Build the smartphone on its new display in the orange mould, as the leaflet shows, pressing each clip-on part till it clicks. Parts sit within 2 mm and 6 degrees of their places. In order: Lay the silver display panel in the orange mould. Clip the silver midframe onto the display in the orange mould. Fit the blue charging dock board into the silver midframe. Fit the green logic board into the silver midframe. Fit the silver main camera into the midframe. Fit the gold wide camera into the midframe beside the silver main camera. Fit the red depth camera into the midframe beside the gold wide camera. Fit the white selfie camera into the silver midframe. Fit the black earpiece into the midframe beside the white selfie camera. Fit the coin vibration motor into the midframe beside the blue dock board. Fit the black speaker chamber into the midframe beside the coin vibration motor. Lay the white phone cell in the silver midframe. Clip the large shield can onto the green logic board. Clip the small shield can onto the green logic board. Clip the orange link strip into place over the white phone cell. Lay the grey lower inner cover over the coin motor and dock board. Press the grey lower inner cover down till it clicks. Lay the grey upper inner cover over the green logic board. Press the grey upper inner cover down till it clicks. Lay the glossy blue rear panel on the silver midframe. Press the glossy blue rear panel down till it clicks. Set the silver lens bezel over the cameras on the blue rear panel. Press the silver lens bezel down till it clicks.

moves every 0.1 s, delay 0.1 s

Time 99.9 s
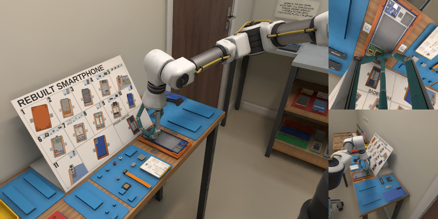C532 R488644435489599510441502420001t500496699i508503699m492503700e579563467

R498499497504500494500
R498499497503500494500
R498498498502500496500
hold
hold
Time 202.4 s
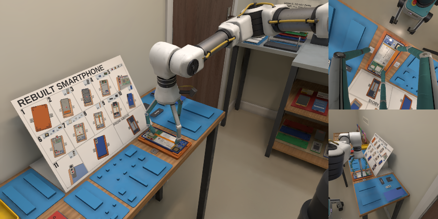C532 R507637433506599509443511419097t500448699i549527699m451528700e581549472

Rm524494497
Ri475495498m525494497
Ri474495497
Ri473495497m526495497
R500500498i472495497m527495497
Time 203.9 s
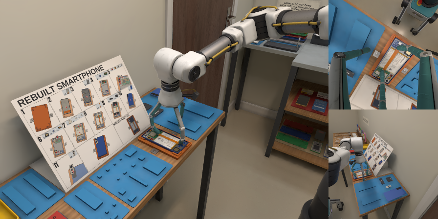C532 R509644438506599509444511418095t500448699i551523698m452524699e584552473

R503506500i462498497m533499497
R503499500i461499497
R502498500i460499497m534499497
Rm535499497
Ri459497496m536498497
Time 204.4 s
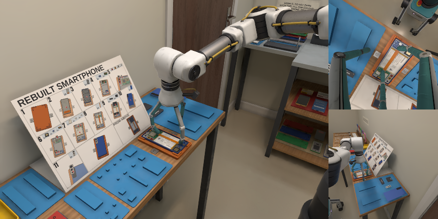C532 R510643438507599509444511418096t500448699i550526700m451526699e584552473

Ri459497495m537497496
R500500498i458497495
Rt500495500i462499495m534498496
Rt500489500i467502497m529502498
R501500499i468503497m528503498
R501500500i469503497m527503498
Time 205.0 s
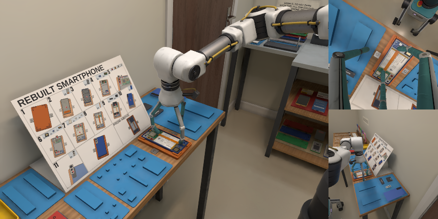C532 R510643438507599510444512418101t500443699i549528700m451528700e584552473

R501499500i470503497m526503498
Ri472503497m525502498
Rm524501498
Ri474501498m523501498
Ri475501498m522501498
Ri476501498m521501498
Ri477501498m520500499
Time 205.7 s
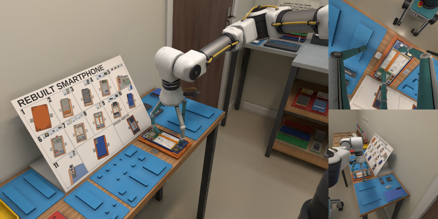C532 R510643439507599510444513418107t500437699i549531700m451532700e584552473

Ri478501498m519500499
Ri480501499m518500499
Ri481501499m517500499
Ri482501499m516500499
Ri483501499m515500499
Ri484501499m514500499
Ri485501499m513500499
Ri486501499m512500499
Ri488501499m511500500
Ri489501499m510501500
Ri490501499m509501500
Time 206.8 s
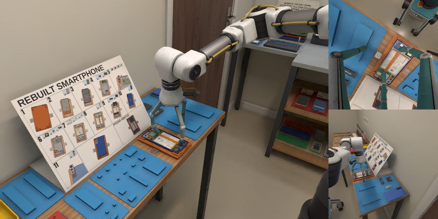C532 R510643439507599510444513418107t500437699i549531700m451531699e584552473

Ri491501500m508501500
Ri492501500m507500500
Ri493501500m506500500
Ri494501500m505501500
Ri495501500m504501500
Ri496502500m503501500
Ri497502500m502501500
Ri498502500m501501500
Ri499502500m500501500
Ri500502500m499501500
Ri501502500m498501500
Ri502501500m497501500
Ri503501500m496500500
Ri504501501
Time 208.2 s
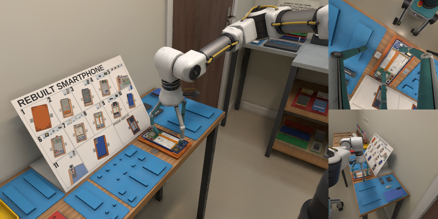C532 R510643439507599510444512418109t500437699i550532699m448532700e584552473

Ri504500500
Ri502499500
Rm499500500
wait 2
R500492498
R499486497499500501500m499500500
R497482495497501502500
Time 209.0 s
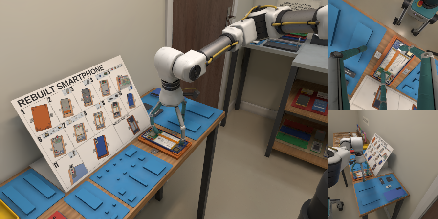C532 R510643439507599510444512418112t500437699i554532700m446531700e584552473

R496484493495501503500e507492505
R496489494496500503500
hold
hold
hold
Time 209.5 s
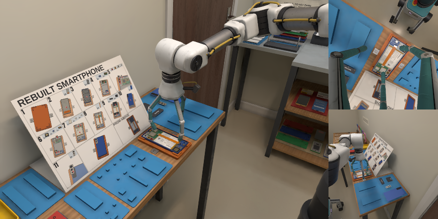C532 R508637436503600505443506418112t500437699i554532700m446531700e586549475

R503498508499500500500t500503500i498498500m502499500
R505497518498500501500t500509500i493495500m507496500
R506496526t500513500i490494500m510494500
R505496528498500502500t500512500i490494500m510494500
R504497527t500512500i490494500m510494500
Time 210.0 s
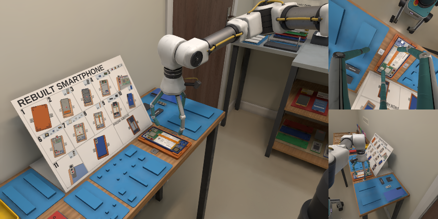C532 R510636443502600503443504418092t500449699i546527700m454527700e590548477

R502497527498500501500t500512500i490494500m510494500
R500498527498499501500t500512500i490494500m510494500
R497498528498499502500t500512500i490494500m510494500
R495499527498500502500t500512500i489494500m511494500
R493499526t500505500i490494500m510494500
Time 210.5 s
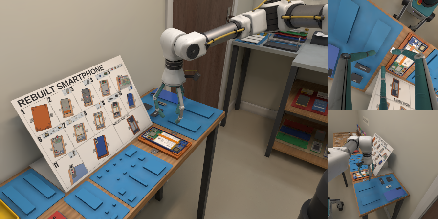C532 R509636456500600500444500417055t500468699i530518700m470517700e596547479

R491500525499500501500t500504500i495497500m505497500
R489501524499499501500t500503499i497498499m503498499
R487501524499499501500t500512497i488493496m512493496e495497499
R486501523499500501500t500502500i496498499m504498499
R485501523499500501500t500507498i489494497m511494497
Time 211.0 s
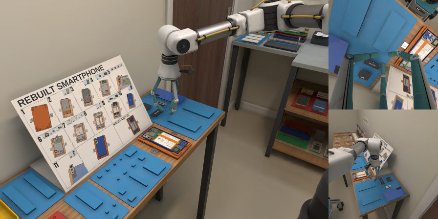C532 R504637468499600497444497417026t500480697i517510697m484509697e596547479

R486501522499500501500t500494502i506504502m494504502
R486502522499500502500
R488501520499500502500
R492500513
R496499505
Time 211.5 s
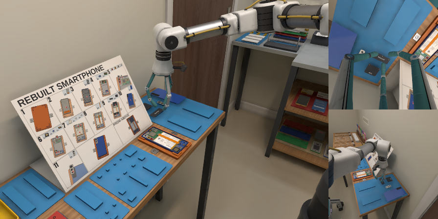C532 R498638478497600495444494417037t500475699i521513699m479512699e591547477

hold
hold
hold
R500506504
R499513508
R498517510
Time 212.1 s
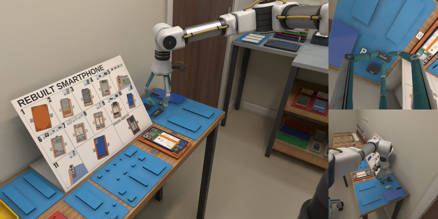C532 R497639479496600495444494417037t500475699i521513699m479513699e590547477

R498516509500499500500
R499513506
R500509502
R500505500
hold
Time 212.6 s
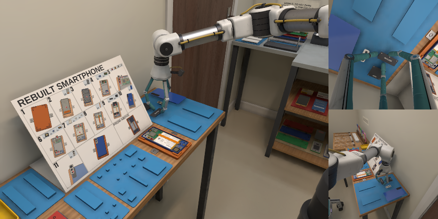C532 R496646483497600494445493417037t500475699i521513699m479513699e588551475

hold
hold
Rt500503500i499499500m501499500
Rt500508500i494496500m506496500
Rt500501500i499499500m501499500
Rt500505498i493496498m507496498
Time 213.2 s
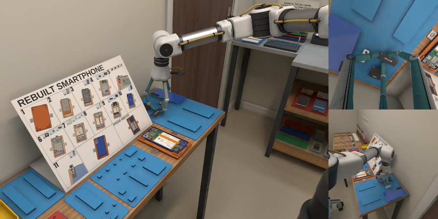C532 R496646483496600495445494417028t500480700i518511699m482510699e588551475

Rt500507498i491495498m509495498
Rt500509498i490494497m510494497
Rt500505499i493496498m506496498
Rt500504499i492496498m508496498
Rt500503499i491496497m509496497
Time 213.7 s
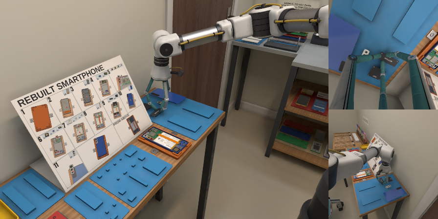C532 R496646483496600495445494417019t500486697i515507698m485507698e588551475

Rt500504499i489496497m511496497
Ri489495496
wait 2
R501498498
R501494498
R503486494
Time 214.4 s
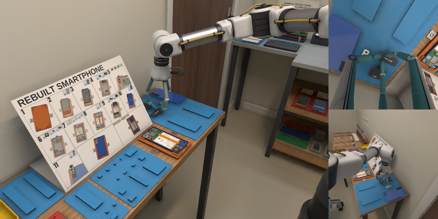C532 R496646483497600495445494417018t500486698i515507698m485506698e588551475

R505478488e507489505
R512478472e514490507
R518483457501501499500e518493507
R523490447e520497507
R524493444e518499506
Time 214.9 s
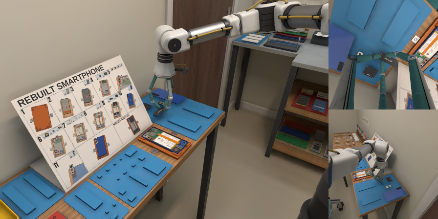C532 R501639472497600496444495417018t500486698i515506698m485506698e593547478

R524494444e514501504
R523495443e510503502
R521497442500501499500e507504501
R520500442e501506499
R518501444e498507498
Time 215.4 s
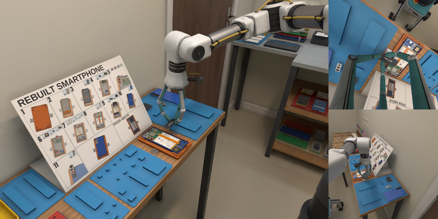C532 R512637447497600496443496418018t500486698i515506698m485506698e599548480

R516502447e494509496
R513502455501500500500e493508496
R510502465
R506500480
R503500490499500499500
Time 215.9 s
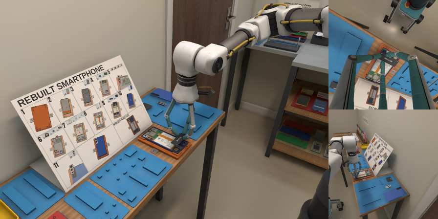C532 R518638428498600498443497418018t500486698i515506698m485506698e596551478

R501499497
hold
hold
R500505499501499501500
R500511500501499502500
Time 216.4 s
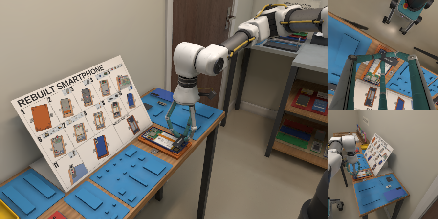C532 R518638426498600497443496418018t500486698i515506698m485506698e595551478

R500513499
R500509499
R500505499
R500503499
hold
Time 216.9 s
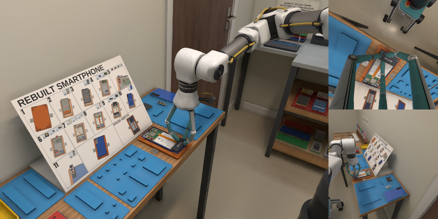C532 R518643427497600497444496417018t500486698i515506698m485506698e596554477

hold
hold
Rt500505498
Rt500501499i493498498m507498498
Rt500494501i501503500m499503500
Rt500489502i506506501m494506501
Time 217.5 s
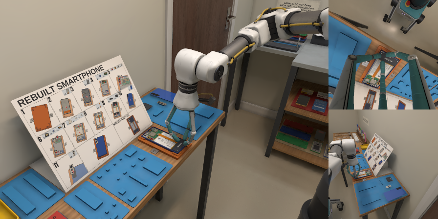C532 R518644427497600497444496417018t500486697i515506698m485506698e596554477

Rt500489502i507507501m492507501
Rt500494501i507505501
Ri502501501m498502501
hold
Rm501500500
R500492498m500499500
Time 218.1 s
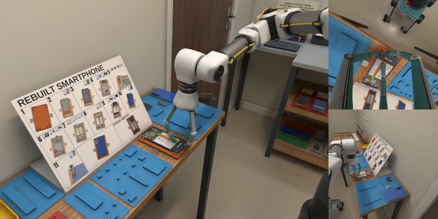C532 R518643427497600497444496417039t500474699i522513700m478513700e596554477

R500486498
R500486499
hold
hold
hold
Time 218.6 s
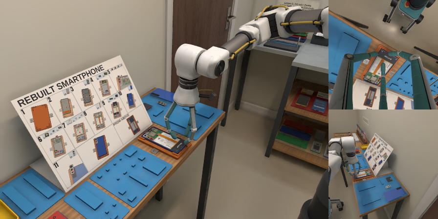C532 R518640427497600497444496417038t500474699i522513700m478513700e596552478

R497501493t500503500i497498500m503499500
R494502488500500499500t500508500i492496500m508496500
R491504485500501499500t500502499i496498499m504498499
R491504486t500511497i486492495m514492495
R495505490500501499500t500504500i497498500m503498500
R498506495t500502501i499499501m501499501
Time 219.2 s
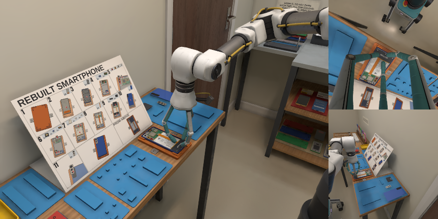C532 R515641423498600497443497418022t500481698i514508698m486508698e592554476

R500508498m496502502
R500510499t500509497i488493495m512493495
R500512499t500519493i475486489m525486489
R500515498t500525490i469482484m531482484
R500513497t500518493i477488488m523488488
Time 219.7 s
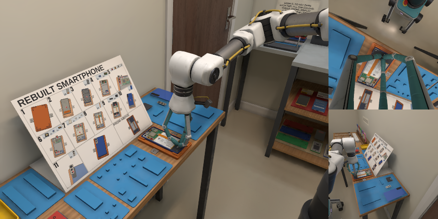C532 R515644422498600498443497418000t500491696i504501695m495501695e590556475

R501510497500500500500t500514496i481492492m519492492
R501500497t500511498i484493494m516493494e502497502
R500489496t500510498i485494494m515494494
R498479493501500499500t500509498i487494495m513494495
R496472491502500499500t500493504i509506504m492506504
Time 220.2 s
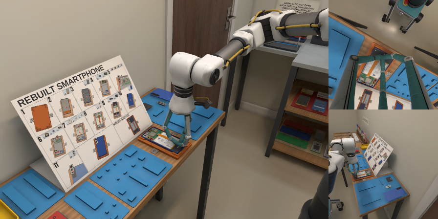C532 R515644422498600498443497418000t500493696i504501696m496501696e590555475

R497479492
R498490495501500499500
hold
R501499499t500499500
Ri500501500
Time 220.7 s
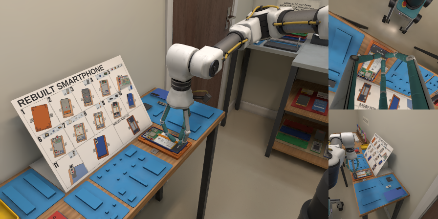C532 R513637420500600500443500418015t500486700i513506700m488507700e586552474

hold
R503498510t500494500i505503500m494503500
R507497527t500489500i510506500m490506500
R508497545499500501500t500485500i513508500m486508500
R506497556t500484500i515509500m485509500
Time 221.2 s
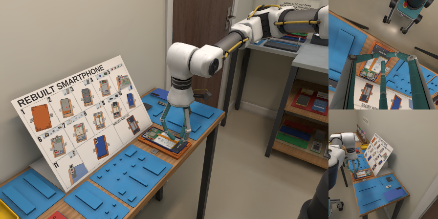C532 R514637423500600500443500418027t500480700i517510700m483510700e589551476

R499498561499500501500t500487500i511507500m488507500
R491499561i507504500
R481500560
R474501557500500501500e492495499
R467502553500500501500e482496496
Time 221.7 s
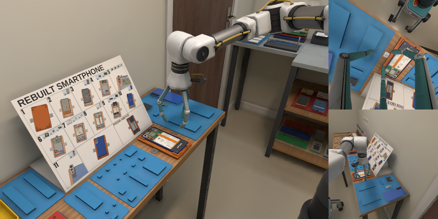C532 R513636450499600498443498418064t500462700i533519700m467519700e599548480

R462502550e474498493
R459503547500500501500e466501489
R457503546
R457502544
R459502542
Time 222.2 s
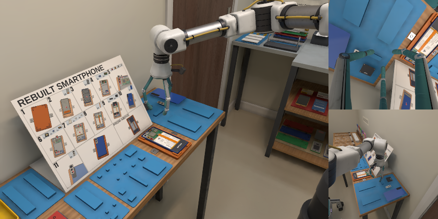C532 R495638474498600497443496418064t500462700i533519700m467519700e587547476

R465502536
R473502528500500501500
R484500517
hold
hold
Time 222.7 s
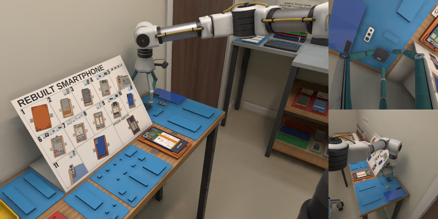C532 R480640489498600496443495418064t500462700i533519700m467519700e569549466

hold
R501499499
hold
hold
R501505499501501500500
R500514499
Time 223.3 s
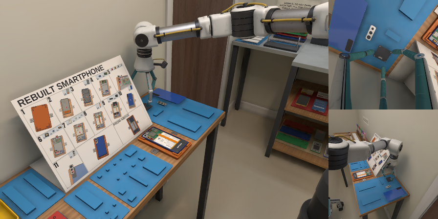C532 R480640490497600496443495418064t500462700i533519700m467519700e569549466

R500518498
R500515498500501500500
R501508498
hold
hold
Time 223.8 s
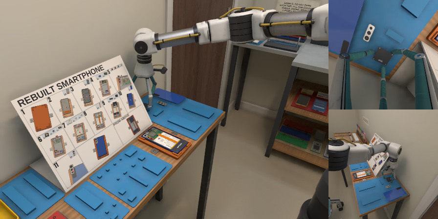C532 R480646490498600497442496419064t500462700i533519700m467519700e568552463

hold
Rt500504500i496498500m504498500
Rt500510500i492495500m509495500
Rt500504499i496497499m504498499
Rt500508498i490494498m510494498
hold
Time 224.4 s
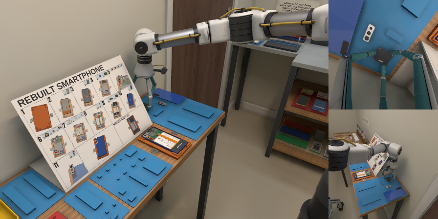C532 R480646490497600497442496419052t500468699i528516699m472516699e568552464

Rt500507499i492495498m508495498
Rt500506499i491496498m509496498
Rt500506499i490495498m510495498
Rt500507499i488494497m512494497
R501498499t500506499i487494497m513494497
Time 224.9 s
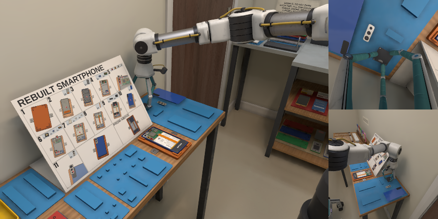C532 R480646490497600497442496419043t500475698i526514699m474514699e567552463

R502493497
R507484493e510490510
R515477485
R528480472
R540487461
R546492454500500499500
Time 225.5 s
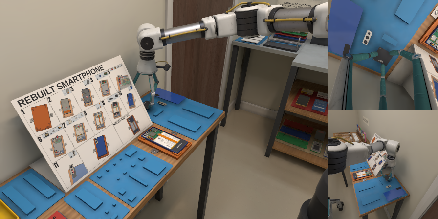C532 R484640485497600497442496419042t500475698i525513699m474513699e576548470

R547493451e546495520
R544494448
R537495446500499499500
R522496442
R502498442
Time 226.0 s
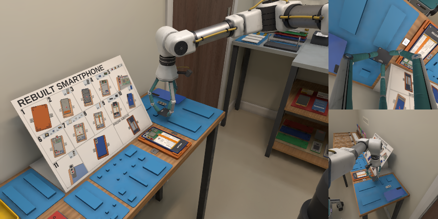C532 R504638464498600498442497419042t500475698i525513699m474513699e595547479

R478501449
R463502459500500499500
R461502470
R469501479e468501485
R483500488
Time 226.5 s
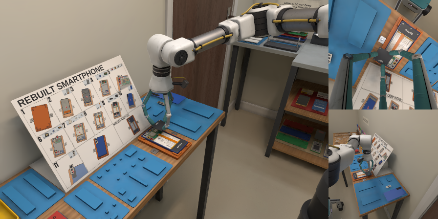C532 R496638444499600498442498419042t500475698i525513699m474513699e583550473

hold
hold
hold
hold
R500505500500499501500
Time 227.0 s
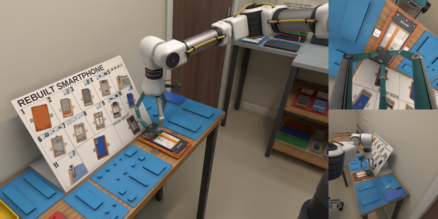C532 R492639441499600498442498419042t500475698i525513699m474513699e579550471

R500511501
R500512501
R500508500
R500504499
R501503498
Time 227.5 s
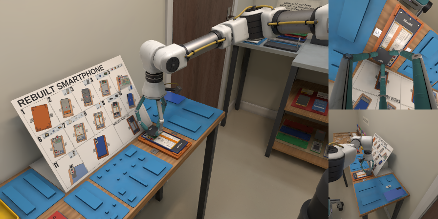C532 R492642442498600498443497418042t500475698i525513699m474513699e579552471

hold
hold
R500499499
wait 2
Rt500504499i489495497m511495497
Rt500497500i496499499m504499499
Rt500490501i505504500m495504500
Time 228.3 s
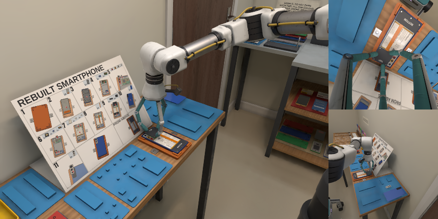C532 R492643442498600498443497418042t500475698i526513699m474513699e579552471

Rt500487502i508506501m492506501
Rt500489501i509507501m491507501
Rt500496500i504503500m496503500
Ri501501500m499501500
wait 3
R500495499
R500488499
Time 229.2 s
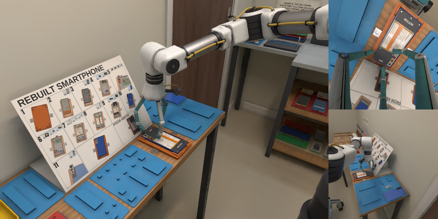C532 R492643442498600498443497418065t500461699i534520700m466519699e579552471

R500486499
R501489498
R501495498
hold
hold
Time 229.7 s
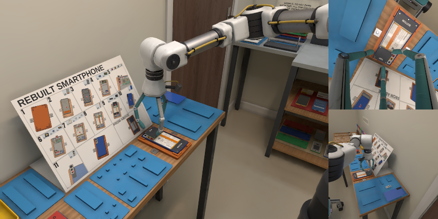C532 R492640442498600498443497418065t500461699i534520700m466519699e579551471

R499500498t500502500i498499500m502499500
R499501497t500508500i493496500m507496500
R499502496t500512500i490494500m510494500
R499502496t500501500i499499500m501499500
R498502496501500499500t500507499i490494498m510494498
R498502496t500502500i498499500m502499500
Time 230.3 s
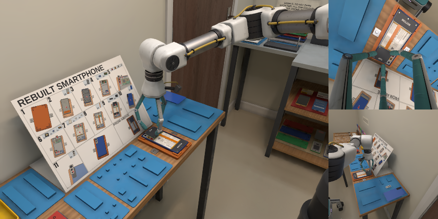C532 R491641441498600498443497418047t500470699i526515700m474515700e579551471

R499504496t500504500i496498500m504498500
R500505498t500505499i494497499m506497499
R501508499t500515496i480489494m520489494
R500510499t500501500i497498500m503499500
R500512499t500495502i507504502m492504502
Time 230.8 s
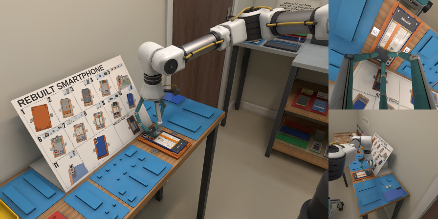C532 R491643440499600499443498418023t500480697i514509697m486508697e577553470

R500513498t500490504i513507504m487507504
R501514499t500489504i512507504m489506504
R501512500t500489504i512508504m489506504
R502503500t500488504i512508504m489507503
R502492500t500487504i513509504m489507503
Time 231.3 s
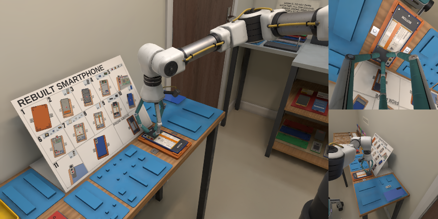C532 R491644440498600499443499418025t500481697i516508697m483509698e577553469

R500483498500500499500t500487503i512508503m490507502
R499476495501500499500t500492502m498502501e497486502
R498478494t500503499i496498499m504498499
Rt500507498i493496498m506496499
Rt500507498
